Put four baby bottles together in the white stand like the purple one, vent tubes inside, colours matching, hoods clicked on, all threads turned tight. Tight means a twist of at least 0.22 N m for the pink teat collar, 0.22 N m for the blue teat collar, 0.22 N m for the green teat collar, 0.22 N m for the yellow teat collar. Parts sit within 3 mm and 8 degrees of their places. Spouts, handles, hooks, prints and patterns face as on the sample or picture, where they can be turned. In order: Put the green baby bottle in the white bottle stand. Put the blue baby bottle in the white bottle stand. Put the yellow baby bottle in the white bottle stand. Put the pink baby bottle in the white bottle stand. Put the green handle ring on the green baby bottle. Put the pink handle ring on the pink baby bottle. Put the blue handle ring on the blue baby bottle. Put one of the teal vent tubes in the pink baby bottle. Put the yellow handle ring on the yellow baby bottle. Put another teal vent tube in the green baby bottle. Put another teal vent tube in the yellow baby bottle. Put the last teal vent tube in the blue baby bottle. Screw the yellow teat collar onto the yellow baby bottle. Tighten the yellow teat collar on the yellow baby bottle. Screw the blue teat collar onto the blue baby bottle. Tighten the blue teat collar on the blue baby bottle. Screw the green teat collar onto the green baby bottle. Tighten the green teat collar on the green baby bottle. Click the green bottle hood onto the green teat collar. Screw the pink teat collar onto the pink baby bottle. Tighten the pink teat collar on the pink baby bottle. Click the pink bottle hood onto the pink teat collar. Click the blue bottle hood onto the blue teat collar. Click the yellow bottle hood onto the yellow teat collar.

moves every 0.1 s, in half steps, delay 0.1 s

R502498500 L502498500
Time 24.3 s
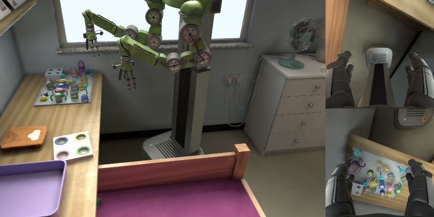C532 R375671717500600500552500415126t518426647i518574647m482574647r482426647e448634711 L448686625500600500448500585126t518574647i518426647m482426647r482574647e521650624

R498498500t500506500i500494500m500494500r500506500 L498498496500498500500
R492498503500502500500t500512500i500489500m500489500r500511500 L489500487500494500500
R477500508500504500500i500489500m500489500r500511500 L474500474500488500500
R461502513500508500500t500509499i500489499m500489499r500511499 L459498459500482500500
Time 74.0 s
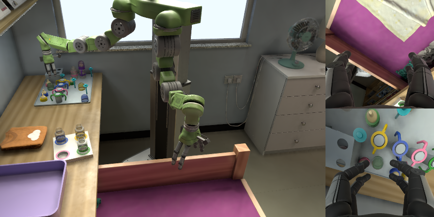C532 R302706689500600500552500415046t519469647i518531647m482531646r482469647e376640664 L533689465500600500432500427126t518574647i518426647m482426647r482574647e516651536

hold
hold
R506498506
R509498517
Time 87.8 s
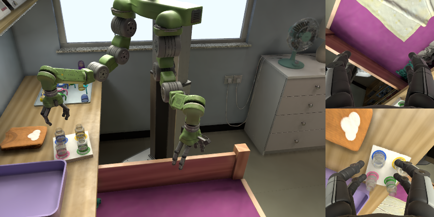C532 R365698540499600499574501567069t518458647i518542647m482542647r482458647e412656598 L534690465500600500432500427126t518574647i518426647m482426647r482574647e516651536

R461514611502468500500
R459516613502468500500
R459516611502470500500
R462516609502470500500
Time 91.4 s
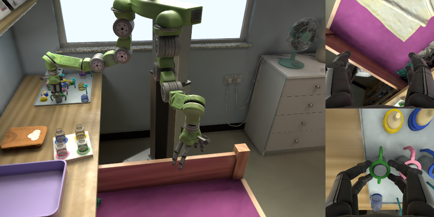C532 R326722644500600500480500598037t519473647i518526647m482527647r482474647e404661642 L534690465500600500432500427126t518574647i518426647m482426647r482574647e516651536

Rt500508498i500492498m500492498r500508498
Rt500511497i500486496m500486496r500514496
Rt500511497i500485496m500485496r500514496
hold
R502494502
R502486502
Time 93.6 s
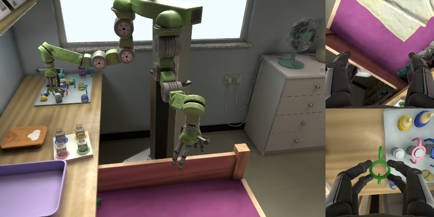C532 R332700626500600501489499599033t519476646i518525646m482525646r482477646e407655635 L534690465500600500432500427126t518574647i518426647m482426647r482574647e516651536

R536478396498516498500
R538476397498514498500
R542476397500514500500
R546476399500516500500e513488465
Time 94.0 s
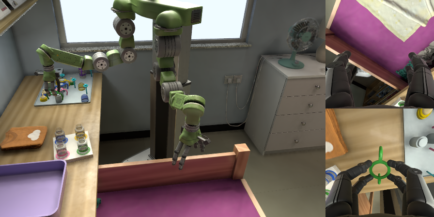C532 R341695601500600500502500600033t519476646i518525646m482525646r482477646e410654628 L534690465500600500432500427126t518574647i518426647m482426647r482574647e516651536

R550476401498516500500
R553476404498514500500
R557478406498514500500
R561476408498516498500
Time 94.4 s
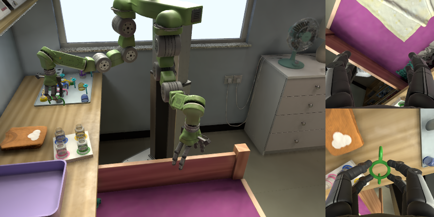C532 R352690579499600501513499599033t519476646i518525646m482525646r482477646e413652620 L534690465500600500432500427126t518574647i518426647m482426647r482574647e516651536

R565476411498516498500
R567478413498516500500
R569478413498514500500
R571480413498514500500
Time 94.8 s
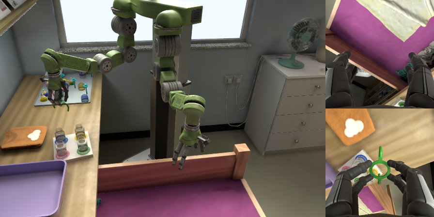C532 R366685560499600500525500597033t519476646i518525646m482525646r482477646e417650612 L534690465500600500432500427126t518574647i518426647m482426647r482574647e516651536

R571484415500516500500
R572492417500516498500
R573496415498516498500
R573498415498516500500
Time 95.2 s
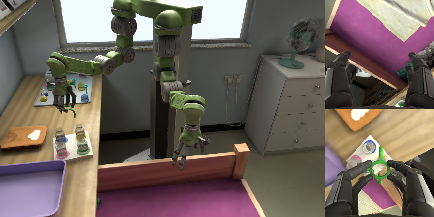C532 R381683541500600501536499593033t519476646i518525646m482525646r482477646e420648602 L534690465500600500432500427126t518574647i518426647m482426647r482574647e516651536

R571498415498514500500
R572506417498514500500
R568520423498514500500
R548554446498510500500i501487496m501487496r501512496
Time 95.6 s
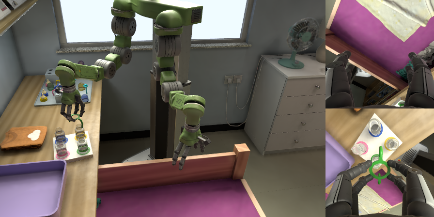C532 R395683524500600501545499589033t519476646i518525646m482525646r482477646e424648590 L534690465500600500432500427126t518574647i518426647m482426647r482574647e516651536

R526584470496506500500i501487496m501487496r501512496
R511592489i501487496m501487496r501512496
R502580500i501486496m501487496r501512496
R500556504498500500500i501486496m501487496r501512496
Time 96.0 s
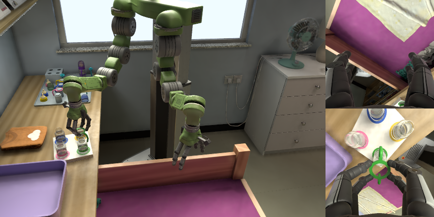C532 R403701515500600501550500587033t519476646i518525646m482525646r482477646e427657585 L534690465500600500432500427126t518574647i518426647m482426647r482574647e516651536

R498534504i501486496m501487496r501512497
R500516504t499509497i501487496m501487496r501512497
Ri501487496m501487496r501512497
Ri501487496m501487496r501512496
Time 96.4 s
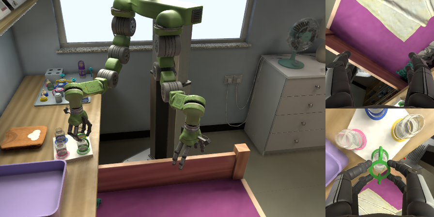C532 R403707515500600500550500587033t519476646i518524646m482525646r482476646e428661587 L534690465500600500432500427126t518574647i518426647m482426647r482574647e516651536

Ri501487496m501487496r501512496
Ri502487496m502487496r502512496
Ri502487497m502487497r502512497
R498498504i502487497m502487497r502512497
Ri502487497m502487497r502512497
Ri502486496m502487496r502512497
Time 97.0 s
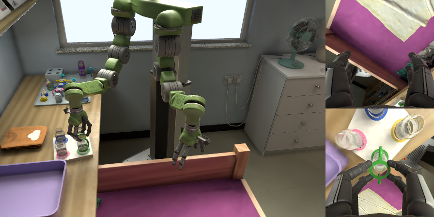C532 R402707516500600500550500587033t519476646i518525646m482525646r482476646e427661587 L534690465500600500432500427126t518574647i518426647m482426647r482574647e516651536

R500498504i502486496m502487496r502512497
Ri502486496m502487496r502512497
Ri502487496m502487497r502512497
R500502502i502487496m502487497r502512497
R500508502i502487495m502487496r502512496
R500512502i502487496m502487496r502512496
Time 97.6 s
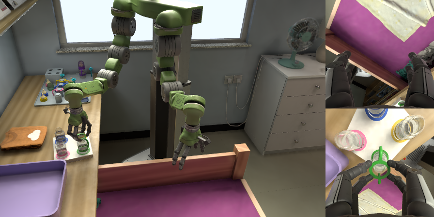C532 R402708516500600500549500587033t519476646i518524646m482525647r482476646e427661587 L534690465500600500432500427126t518574647i518426647m482426647r482574647e516651536

R502512504i502487496m502487496r502512496
R500508504i502487496m502487496r502512496
R500508504i502487496m502487496r502512496
Ri502487496m502487496r502512496
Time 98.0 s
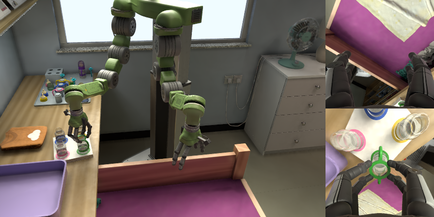C532 R402710516500600500549500587033t519476646i518524646m482525646r482476646e428662588 L534690465500600500432500427126t518574647i518426647m482426647r482574647e516651536

R502502502i502487496m502487496r502512496
Ri502487496m502487496r502512496
Ri502487496m502487496r502512496
Ri502487496m502487496r502512496
R500502504i502487496m502487496r502512496
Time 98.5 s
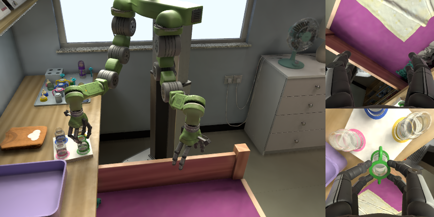C532 R402711516500600500550500587033t519476646i518524646m482525646r482476646e428662588 L534690465500600500432500427126t518574647i518426647m482426647r482574647e516651536

R500512504i502487496m502487496r502512496
R500516504i502487496m502487496r502512496
R500514502i502487496m502487496r502512496
R500508502i502487496m502487496r502512497
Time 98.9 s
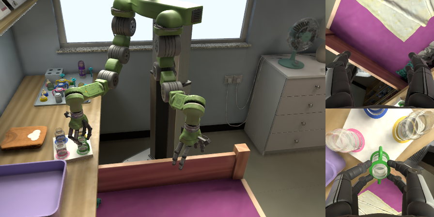C532 R402714516500600500549500587033t519476646i518524646m482525646r482476646e428663588 L534690465500600500432500427126t518574647i518426647m482426647r482574647e516651536

Ri502487496m502487496r502512497
Ri502487496m502487496r502512497
Ri502487496m502487496r502513496
Ri502487496m502487496r502513496
Rt500505499i501493499m501493499r501506499
R502500502t500499500i500499500m500499500r500500501
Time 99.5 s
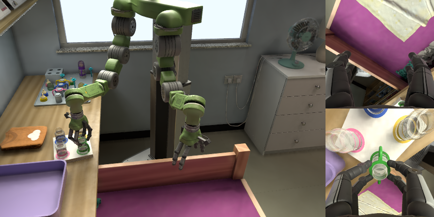C532 R402715516500600500550500587033t519476646i518524646m482525646r482476646e428663588 L534690465500600500432500427126t518574647i518426647m482426647r482574647e516651536

Ri500501500m500501500r500499500
Rt500499500i500501500m500501500r500499500
R500492504t500499499i500502499m500502499r500498499
R500482504t500498500i500503500m500502500r500497500
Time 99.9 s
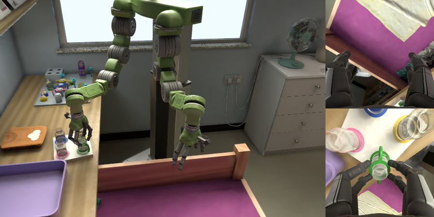C532 R402715516500600500549500587037t519473646i518526647m482526647r482474647e428663588 L534690465500600500432500427126t518574647i518426647m482426647r482574647e516651536

R498464506t500491500i500509500m500509500r500490500
R495442512t499485500i500515500m500515500r500485500
R486430529500496500500r500486500
R472434554500492500500i500509500r500491500
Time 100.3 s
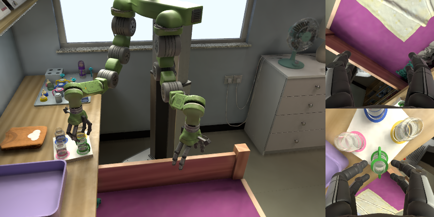C532 R401706517499600500549501587058t519462646i518536646m482536647r482464647e427662588 L534690465500600500432500427126t518574647i518426647m482426647r482574647e516651536

R460454579500490500500
R451478597502490500500
R446494604502488498500
R444502604502486498500
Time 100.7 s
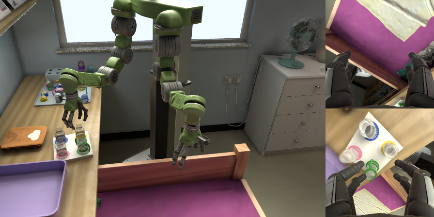C532 R392698534499600499543501590068t518458646i518542646m482542646r482458647e425662597 L534690465500600500432500427126t518574647i518426647m482426647r482574647e516651536

R444506604502486500500
R446510604502488500500
R446512604502488500500
R444512604502488500500
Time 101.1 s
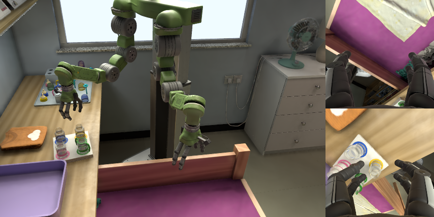C532 R380699555500600499534501594069t518458646i518542646m482542646r482458647e425664611 L534690465500600500432500427126t518574647i518426647m482426647r482574647e516651536

R444514602502488500500
R446514602502488500500
R446512602502486502500
R446512602502486502500
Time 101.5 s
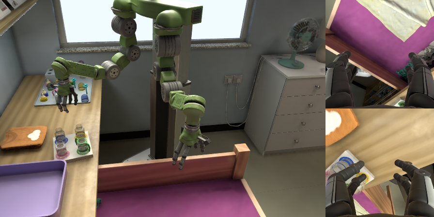C532 R368702577500600499525501597069t518458646i518542646m482542646r482458647e425665622 L534690465500600500432500427126t518574647i518426647m482426647r482574647e516651536

R446512602502488500500
R448514604502488500500
R448512604500488500500
R448512602500488500500
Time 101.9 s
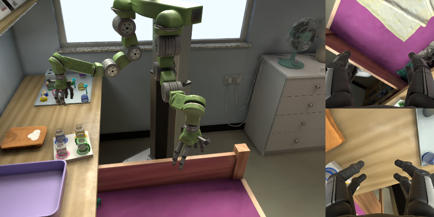C532 R358704595500600500517500599069t518458646i518542646m482542646r482458647e423665629 L534690465500600500432500427126t518574647i518426647m482426647r482574647e516651536

R448512602502488502500
R448512602502488502500
R448512602502488502500
R448512602502488500500
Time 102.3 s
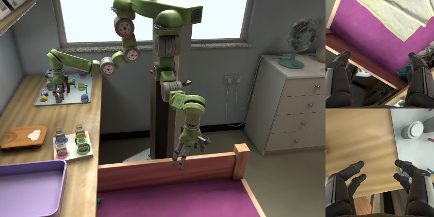C532 R345707620500600499507501600069t518458646i518542646m482542646r482458647e419664634 L534690465500600500432500427126t518574647i518426647m482426647r482574647e516651536

R450512603502488500500
R450510601500488502500
R450512601500488502500
R450512601502488502500
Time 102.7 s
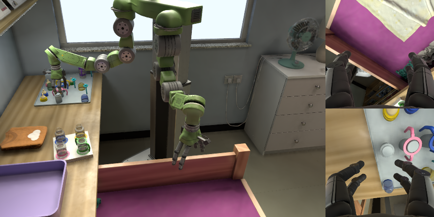C532 R335710639501600499499501600069t518458646i518542646m482542646r482458647e410662640 L534690465500600500432500427126t518574647i518426647m482426647r482574647e516651536

R455514593502488502500
R462520577502490502500
R472522554502494502500
R484520531
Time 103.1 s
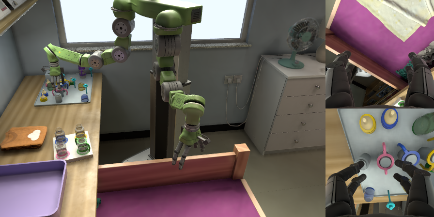C532 R324714660500600500490500599069t518458646i518542646m482542646r482458647e401659647 L534690465500600500432500427126t518574647i518426647m482426647r482574647e516651536

R493514514500498502500
hold
hold
R502498500
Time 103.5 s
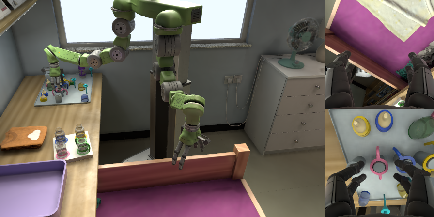C532 R323717662500600499489501599069t518458646i518542646m482542646r482458647e398659649 L534690465500600500432500427126t518574647i518426647m482426647r482574647e516651536

hold
hold
hold
R504500498
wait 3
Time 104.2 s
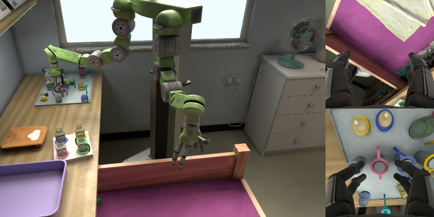C532 R323717662500600500489500599069t518458646i518542646m482542646r482458647e399659649 L534690465500600500432500427126t518574647i518426647m482426647r482574647e516651536

R502514500t500503501i500497500m500497500r500503500
R502528500t500509501i500492500m500491500r500508500
R502526500t500512500i500488500m500488500r500512500
R502512500t500512500i500488500m500488500r500512500
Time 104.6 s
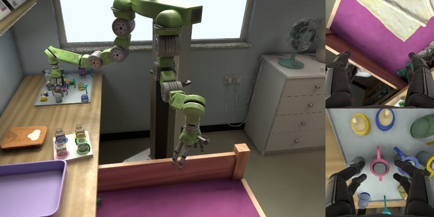C532 R323719662500600500489500599066t518459646i518541646m482541646r482459647e399660649 L534690465500600500432500427126t518574647i518426647m482426647r482574647e516651536

R502504500t500512500i500488500m500488500r500512500
Rt500502500i500498500m500498500r500502500
Rt500505498i500492498m500492498r500508498
Rt500501500i500499500m500500501r500504500
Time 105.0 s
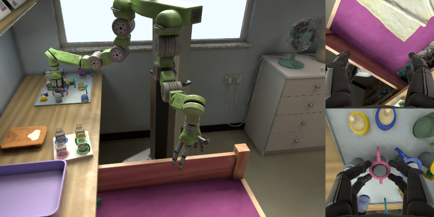C532 R323722662500600500489500599038t518474647i518527647m482527647r482473647e399661649 L534690465500600500432500427126t518574647i518426647m482426647r482574647e516651536

Rt500503499i500497499m500497499r500504499
Rt500506499i500492498m500492498r500508498
Rt500509497i500486496m500486495r500513496
R502496500m500487497
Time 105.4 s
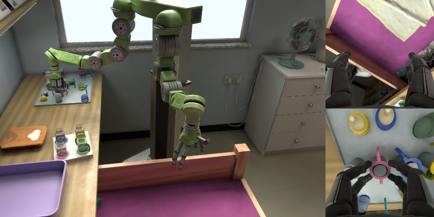C532 R323722662500600500489500599036t518475646i518527646m482527646r482474647e399661649 L534690465500600500432500427126t518574647i518426647m482426647r482574647e516651536

R502492500t500508498m500488497
R502486502
R502476502
R502470500
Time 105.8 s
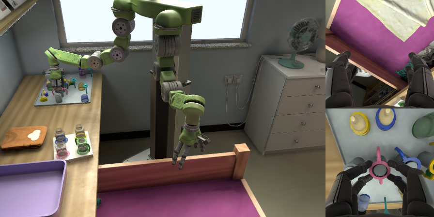C532 R323721662499600500489500599033t519476646i518525646m482525646r482475646e399661649 L534690465500600500432500427126t518574647i518426647m482426647r482574647e516651536

R502470500
R502476500
R502486500
hold
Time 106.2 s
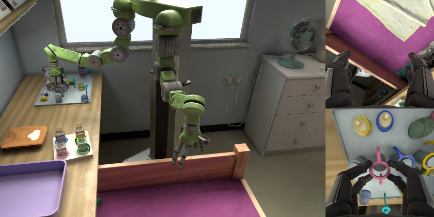C532 R323715662499600500489500599033t519476646i518525646m482525646r482475646e399659649 L534690465500600500432500427126t518574647i518426647m482426647r482574647e516651536

hold
hold
R502488500
R502474498
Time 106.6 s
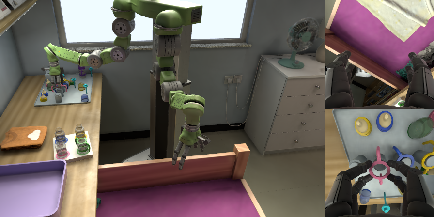C532 R323714662500600500489500599033t519476646i518525646m482525646r482475646e399659649 L534690465500600500432500427126t518574647i518426647m482426647r482574647e516651536

R507456488500502500500
R512444473500504500500
R523450440500508500500
R531466410500512498500
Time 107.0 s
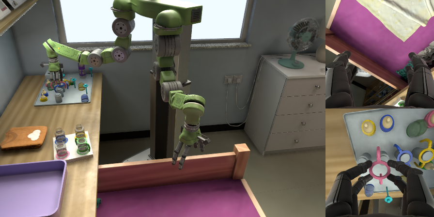C532 R325705657499600500491500600033t519476646i518525646m482525646r482475646e400656648 L534690465500600500432500427126t518574647i518426647m482426647r482574647e516651536

R538476397500516498500
R538480395500516498500
R538482393500514498500
R538484393498514500500e527494464 Le500502500
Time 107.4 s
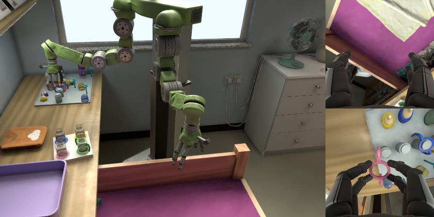C532 R332700636500600500502500600033t519476646i518525646m482525646r482475646e406657640 L534690465500600500432500427126t518574647i518426647m482426647r482574647e516651536

R538484395498516500500
R538482395498516500500
R538482395498514498500
R538482395498514498500
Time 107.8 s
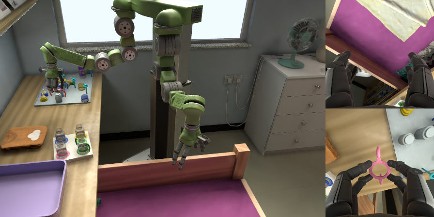C532 R341696613499600500513500599033t519476646i518525646m482525646r482475646e412656632 L534690465500600500432500427126t518574647i518426647m482426647r482574647e516651536

R536482394500516500500
R536482394500516500500
R538482395498514500500
R538482397498514500500
